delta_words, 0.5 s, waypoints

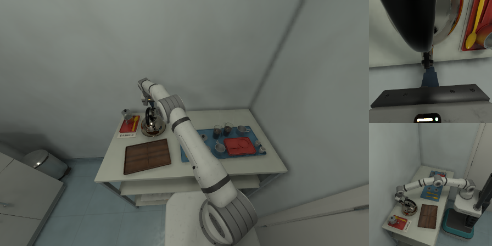R -249 598 764, -2 95 30, -100 -1 -5, 0. Base. Camera 1571, 0 72 69, 100 0 0

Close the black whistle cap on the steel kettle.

R right 1 down 7 near 2 tipaway 0 open 1 B500500500
